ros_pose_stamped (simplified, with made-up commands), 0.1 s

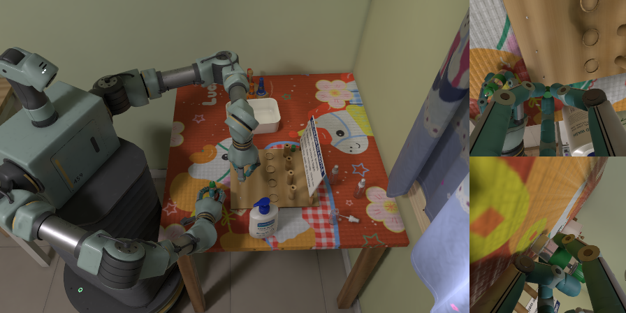R 386 213 22, -36 84 -40, -14 38 92, 28, tips 0 29 103, 18 7 152, -17 4 151. L 477 269 120, 1 0 -100, 69 73 1, 7, tips 0 12 146, 11 -6 146, -9 -5 146. Base. Camera 828 -375 1102, -33 55 -77, 88 48 -3
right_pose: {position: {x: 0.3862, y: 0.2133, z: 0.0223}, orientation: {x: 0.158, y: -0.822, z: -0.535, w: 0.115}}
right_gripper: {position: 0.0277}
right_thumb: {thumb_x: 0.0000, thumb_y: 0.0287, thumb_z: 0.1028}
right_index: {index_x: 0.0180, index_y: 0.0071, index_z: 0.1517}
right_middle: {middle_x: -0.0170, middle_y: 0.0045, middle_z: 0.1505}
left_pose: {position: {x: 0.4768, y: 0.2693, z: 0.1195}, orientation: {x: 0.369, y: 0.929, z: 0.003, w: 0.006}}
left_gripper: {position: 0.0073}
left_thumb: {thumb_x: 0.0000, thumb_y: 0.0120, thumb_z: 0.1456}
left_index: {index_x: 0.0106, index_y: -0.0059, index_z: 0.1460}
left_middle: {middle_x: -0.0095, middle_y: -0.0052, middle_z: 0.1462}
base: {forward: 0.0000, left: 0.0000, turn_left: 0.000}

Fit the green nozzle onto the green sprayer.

right_pose: {position: {x: 0.3863, y: 0.2132, z: 0.0217}, orientation: {x: 0.157, y: -0.822, z: -0.535, w: 0.115}}
right_gripper: {position: 0.0127}
right_thumb: {thumb_x: 0.0000, thumb_y: 0.0283, thumb_z: 0.1023}
right_index: {index_x: 0.0006, index_y: 0.0015, index_z: 0.1446}
right_middle: {middle_x: -0.0011, middle_y: 0.0017, middle_z: 0.1450}
left_pose: {position: {x: 0.4098, y: 0.2328, z: 0.1241}, orientation: {x: 0.369, y: 0.929, z: -0.001, w: 0.002}}
left_gripper: {position: 0.0000}
left_thumb: {thumb_x: 0.0000, thumb_y: 0.0052, thumb_z: 0.1421}
left_index: {index_x: 0.0009, index_y: -0.0004, index_z: 0.1401}
left_middle: {middle_x: 0.0002, middle_y: 0.0001, middle_z: 0.1405}
base: {forward: 0.0001, left: 0.0000, turn_left: 0.000}
